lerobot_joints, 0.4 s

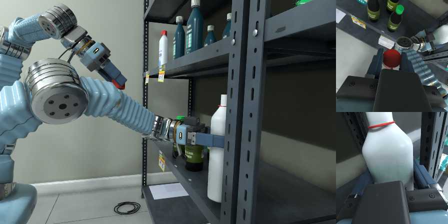R joints -10 55 18 77 -128 88 116, 745 -167 183, 71 -70 -1, -70 -71 1, 83. L joints -50 9 1 98 -56 70 82, 481 34 325, 71 14 -69, 31 -94 13, 38. Torso joints 232. Camera 451 -643 307, 27 96 -11, 96 -27 2
{"right_j1.pos": -10.4, "right_j2.pos": 54.7, "right_j3.pos": 18.5, "right_j4.pos": 76.9, "right_j5.pos": -128.3, "right_j6.pos": 88.5, "right_j7.pos": 115.6, "right_grip.pos": 88, "left_j1.pos": -49.6, "left_j2.pos": 9.4, "left_j3.pos": 0.9, "left_j4.pos": 97.8, "left_j5.pos": -56.5, "left_j6.pos": 70.2, "left_j7.pos": 82.3, "left_grip.pos": 41, "t1.pos": 232.0}

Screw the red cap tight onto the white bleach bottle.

{"right_j1.pos": -11.2, "right_j2.pos": 41.7, "right_j3.pos": 21.6, "right_j4.pos": 106.8, "right_j5.pos": -132.1, "right_j6.pos": 89.4, "right_j7.pos": 127.5, "right_grip.pos": 78, "left_j1.pos": -49.5, "left_j2.pos": 9.4, "left_j3.pos": 0.9, "left_j4.pos": 97.9, "left_j5.pos": -56.5, "left_j6.pos": 70.0, "left_j7.pos": 82.3, "left_grip.pos": 0, "t1.pos": 232.3}
